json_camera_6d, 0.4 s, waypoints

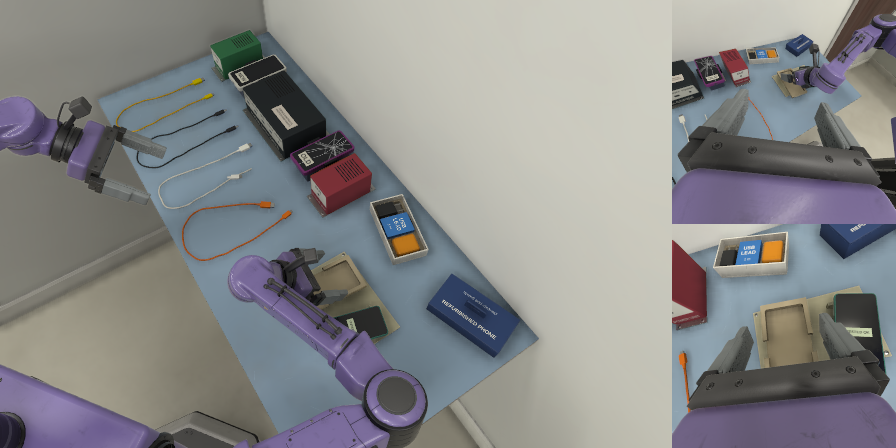R -16 109 1048, 66 4 75, 47 75 -46, 94. L -331 -90 879, 86 33 39, -8 84 -53, 94. Base. Camera 1023, 0 -52 -85
{"right": {"position": [-0.016, 0.109, 1.048], "rotation": [0.581, -0.659, -0.478, 0.472, 0.751, -0.462], "gripper": 0.094}, "left": {"position": [-0.331, -0.090, 0.879], "rotation": [0.498, -0.425, -0.756, -0.083, 0.844, -0.530], "gripper": 0.094}, "base": [0.000, 0.000, 0.000]}

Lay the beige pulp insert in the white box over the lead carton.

{"right": {"position": [-0.002, 0.118, 1.077], "rotation": [0.580, -0.661, -0.477, 0.477, 0.749, -0.459], "gripper": 0.094}, "left": {"position": [-0.331, -0.090, 0.879], "rotation": [0.498, -0.426, -0.755, -0.083, 0.844, -0.530], "gripper": 0.094}, "base": [0.000, 0.000, 0.000]}
